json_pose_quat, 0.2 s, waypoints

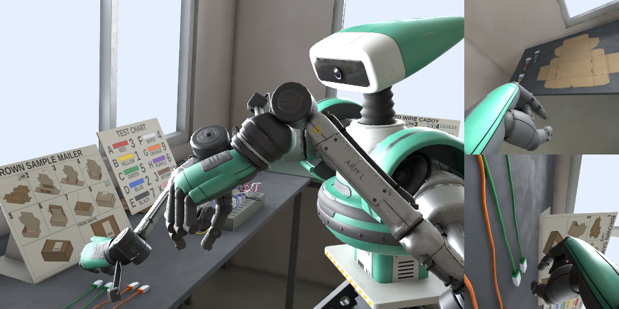R 564 -290 47, -20 -75 -63, 95 -30 6, 9, tips 15 30 124, 16 64 125, 7 44 74, -10 40 66, -21 39 59. L 428 327 359, 4 -13 -99, -100 -4 -3, 9, tips 15 -30 124, 15 -64 125, 6 -44 74, -10 -40 66, -21 -39 59. Base. Camera 524 1052 635, -18 -96 -21, -98 18 6
{"right": {"position": [0.564, -0.290, 0.047], "rotation": [0.274, 0.735, 0.525, -0.331], "gripper": 0.009, "thumb": [0.015, 0.030, 0.124], "index": [0.016, 0.064, 0.125], "middle": [0.007, 0.044, 0.074], "ring": [-0.010, 0.040, 0.066], "little": [-0.021, 0.039, 0.059]}, "left": {"position": [0.428, 0.327, 0.359], "rotation": [0.033, 0.719, -0.692, 0.059], "gripper": 0.009, "thumb": [0.015, -0.030, 0.124], "index": [0.015, -0.064, 0.125], "middle": [0.006, -0.044, 0.074], "ring": [-0.010, -0.040, 0.066], "little": [-0.021, -0.039, 0.059]}, "base": [0.000, 0.000, 0.000]}

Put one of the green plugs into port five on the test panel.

{"right": {"position": [0.563, -0.289, 0.044], "rotation": [0.273, 0.739, 0.516, -0.337], "index": [0.015, 0.064, 0.125]}, "left": {"position": [0.429, 0.327, 0.358], "middle": [0.006, -0.043, 0.074]}}
